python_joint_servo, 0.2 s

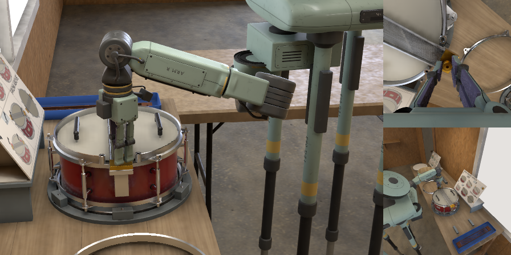R joints -81 108 72 88 71 107 145, 654 285 1010, 0 0 -100, -38 92 0, 20. Torso joints 594. Base. Camera 825 1581 1658, -23 -88 -41, -97 25 1
arm.servo_j([-1.407, 1.892, 1.261, 1.531, 1.248, 1.873, 2.527])
arm.gripper.move(0.020)
torso.move(0.594)
base.move(0.000, 0.000, 0.000)

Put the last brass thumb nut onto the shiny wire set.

arm.servo_j([-1.401, 1.867, 1.237, 1.537, 1.269, 1.895, 2.768])
arm.gripper.move(0.035)
